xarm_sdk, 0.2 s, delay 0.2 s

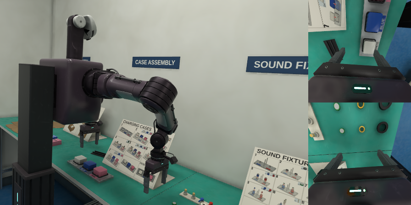R 247 -379 84, 0 0 -100, -100 -2 0, 110. L 258 163 121, 0 0 -100, -100 0 0, 90. Base. Camera -442 -917 550, 76 64 -12, 65 -75 8
right.set_servo_cartesian([246.9, -379.3, 83.7, 179.7, 0.0, -89.0])
right.set_gripper_position(850)
left.set_servo_cartesian([258.4, 162.9, 121.1, -179.9, -0.2, -90.2])
left.set_gripper_position(695)
base.move(0.0, 0.0, 0.0)

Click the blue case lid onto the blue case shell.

right.set_servo_cartesian([246.9, -380.4, 83.3, 179.7, 0.0, -89.0])
left.set_servo_cartesian([273.2, 187.8, 130.9, -180.0, -0.1, -90.2])
base.move(-0.1, 0.1, 0.0)
